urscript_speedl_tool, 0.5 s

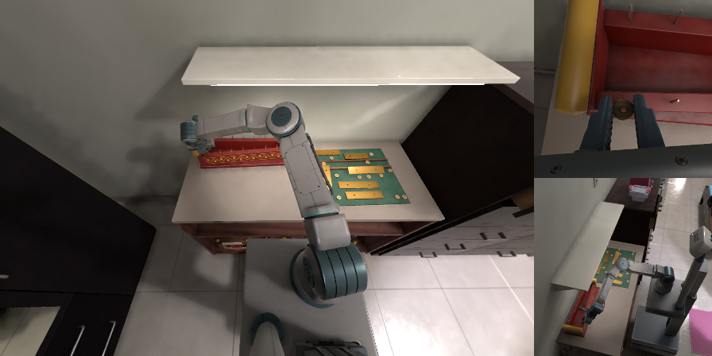R -295 628 607, -10 86 50, 98 0 21, 19. Base. Camera 775, 0 82 57, 100 0 0

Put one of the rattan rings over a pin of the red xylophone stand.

speedl(in_tool([0.008, 0.001, 0.020, 0.00, 0.00, 0.00]), a=5)
rq_move(217)
set_base([0.000, 0.000, 0.000])
